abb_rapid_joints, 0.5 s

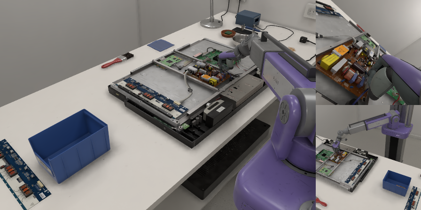R joints 48 79 179 39 -54 -64, 613 -471 879, 11 -1 -99, 99 -1 11, 0, tips 22 45 80, 18 49 119, 6 36 87, -8 31 78, -20 32 71. Torso joints 689. Camera -45 626 1596, 57 -56 -59, -71 -70 -2
MoveAbsJ [48.3,79.3,179.3,38.6,-53.9,-64.2], vmax, fine, tool0;
g_MoveTo 0.0;
Set_thumb [21.6,45.1,79.8];
Set_index [17.9,48.9,119.0];
Set_middle [6.0,36.4,86.5];
Set_ring [-8.5,31.1,78.3];
Set_little [-19.5,32.3,71.3];
Set_torso [688.8];

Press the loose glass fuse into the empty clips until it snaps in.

MoveAbsJ [48.3,79.4,179.7,38.4,-54.1,-64.1], vmax, fine, tool0;
Set_thumb [21.4,44.9,79.9];
Set_index [16.9,50.7,119.9];
Set_middle [6.5,35.8,86.8];
Set_ring [-8.8,31.5,78.4];
Set_little [-19.4,32.2,71.1];
